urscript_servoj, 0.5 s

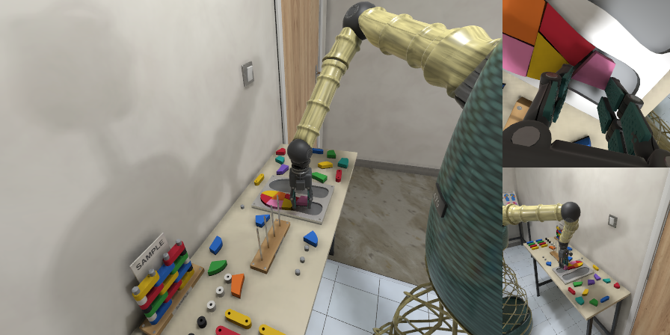R joints 118 58 18 126 -108 -45 147, 497 -383 56, -1 -2 -100, -99 -15 1, 46. Torso joints 795. Base. Camera 353 395 730, 34 -78 -53, -94 -33 -12
servoj([2.0568, 1.0204, 0.3177, 2.1931, -1.8909, -0.7801, 2.5700])
rq_move(151)
set_torso([0.795])
set_base([0.000, 0.000, 0.0000])

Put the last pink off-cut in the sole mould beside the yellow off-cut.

servoj([2.0412, 1.0168, 0.3176, 2.1831, -1.9005, -0.7680, 2.5656])
rq_move(155)
set_base([0.000, 0.000, -0.0003])
